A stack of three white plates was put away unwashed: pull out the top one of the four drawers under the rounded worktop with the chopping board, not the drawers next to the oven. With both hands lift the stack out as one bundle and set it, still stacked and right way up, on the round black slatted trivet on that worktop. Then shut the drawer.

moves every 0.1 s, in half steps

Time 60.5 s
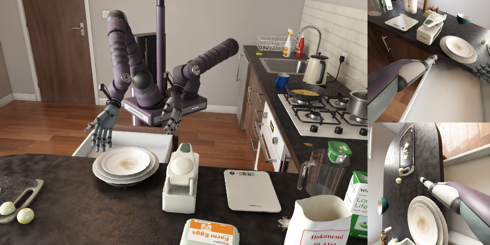C526 R427636513538515409435574485015t577600597i531625635m506634644r480625637l455606617e418543629 L473644566432572486450468580015t577400597i531375635m506367643r480374637l455394617e563577656

R519500524496520487500 L513514573500526492500
R525502530493524483500 L518520593499532488500
R534502532491530477500 L519522611498538484500
R538502533491532476500 L522526621499542484500
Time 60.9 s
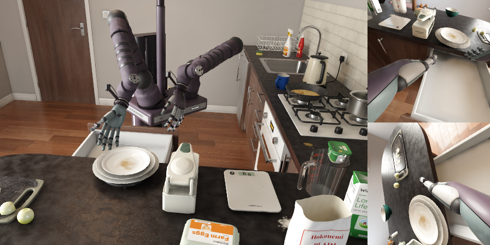C526 R431636517524508403442581492015t577600597i531625635m506634644r480625637l455606617e418543629 L476648583436577498464473589015t577400597i531375635m506367643r480374637l455394617e570576663

R542502530493534475500 L521528625499544482500
R546502529493534475500 L524530626501544481500
R548500524493534475500 L523530624501544481500
R552498521493534477500e546498472 L523530623501544481500
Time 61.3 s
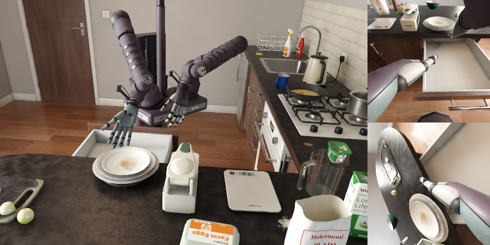C526 R438636521504501400454589499015t577600597i531625635m506634644r480625637l455606617e422543626 L481654606446583513486476596015t577400597i531375635m506367643r480374637l455394617e578576673

R554496514493534477500 L520530619501544483500
R557494509493534477500 L519530615501544483500
R552498502494532479500 L518530607501540483500
R547502489494528481500 L515526596501536483500
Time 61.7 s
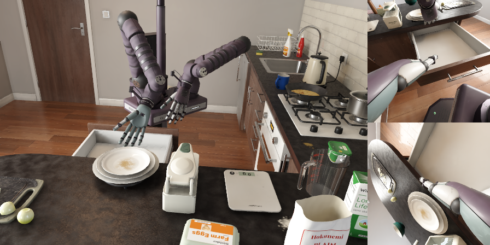C526 R446636522484499401466594504015t577600597i531625635m506634644r480625637l455606617e432543621 L485659626461588525508476597015t577400597i531375635m506367643r480374637l455394617e584578681

R533510472496520487500 L510518566501526489500
R516516456 L504508536502514493500
R505518451
R498516457
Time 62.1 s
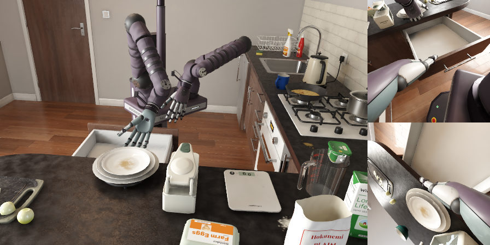C526 R449639515477498403471596505015t577600597i531625635m506634644r480625637l455606617e441545614 L486661632467590529515475596015t577400597i531375635m506367643r480374637l455394617e586578683

R499510473
hold
hold
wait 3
L500500500
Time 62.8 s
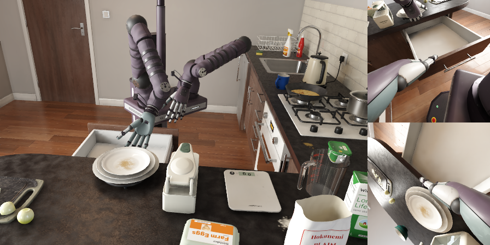C526 R449640512478498403471596505015t577600597i531625635m506634644r480625637l455606617e444546612 L486661632467590529515475596015t577400597i531375635m506367643r480374637l455394617e586578683

hold
hold
hold
R500498492 L499500502
R499498484
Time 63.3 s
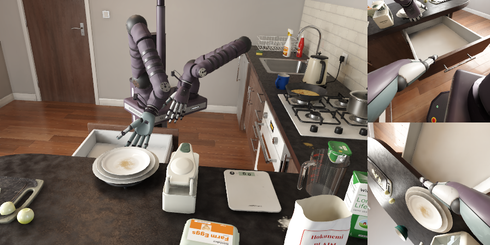C526 R449640512478498403471596505015t577600597i531625635m506634644r480625637l455606617e444546612 L486661632467590529515475596015t577400597i531375635m506367643r480374637l455394617e586578683

R499498475
R498496471
R498498465
R499498454
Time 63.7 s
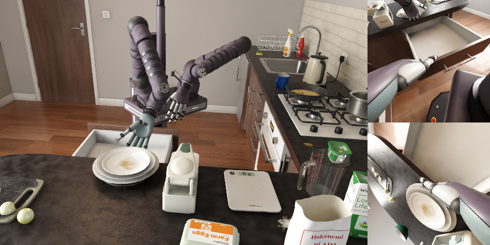C526 R449640507478498403471595505015t577600597i531625635m507635644r480626637l455606617e446548610 L486661632467590529515475596015t577400597i531375635m506367643r480374637l455394617e586578683

R502496441m499499500
R500496429m498498500
R501496425r499499500
R501496425m497498501
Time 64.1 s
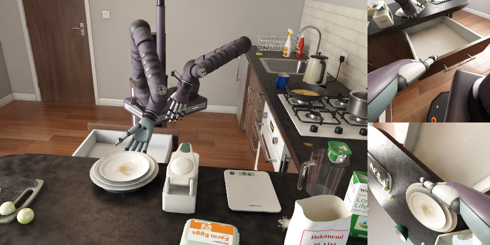C526 R449640496477499403471595506015t577600597i531625635m507635643r480627637l455606617e449551605 L486661632467590529515475596015t577400597i531375635m506367643r480374637l455394617e586578683

R501496425
R500496429
R499498438m498497501
R501496452
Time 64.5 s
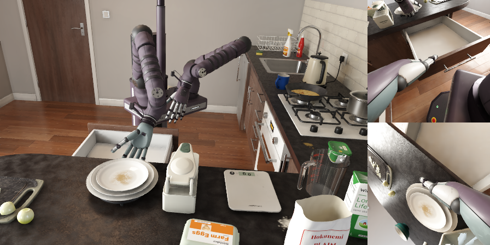C526 R449640484477499403471595506015t577600597i531625635m506635643r479626637l455606617e452556598 L486661632467590529515475596015t577400597i531375635m506367643r480374637l455394617e586578683

R500496471m498497501
Rr501498501
R501496496m499497502
hold
